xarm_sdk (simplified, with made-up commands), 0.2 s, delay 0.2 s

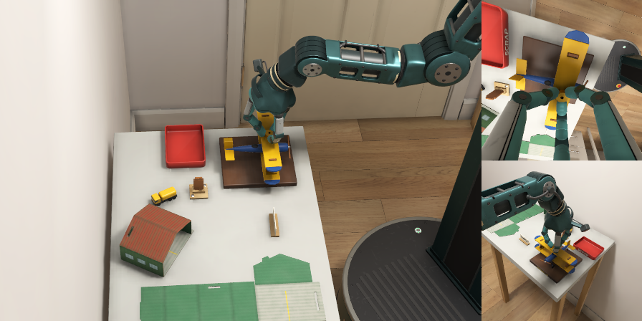R 469 -215 100, 0 0 -100, -78 63 0, 13, tips 0 -14 151, 13 8 151, -13 7 151. Base. Camera 1143 824 1362, -34 -58 -74, -88 47 4
arm.set_servo_cartesian([469.2, -214.9, 100.4, -180.0, 0.0, -128.9])
arm.set_gripper_position(74)
arm.move_thumb(0.0, -14.3, 151.1)
arm.move_index(13.0, 7.5, 151.3)
arm.move_middle(-12.9, 7.5, 151.2)
base.move(0.0, 0.0, 0.0)

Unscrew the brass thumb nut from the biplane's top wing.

arm.set_servo_cartesian([468.4, -215.1, 102.3, -180.0, -0.2, -129.5])
arm.set_gripper_position(24)
arm.move_thumb(0.0, -15.3, 151.1)
arm.move_index(13.1, 7.5, 152.3)
arm.move_middle(-12.8, 7.4, 152.2)
base.move(-0.1, 0.0, 0.0)
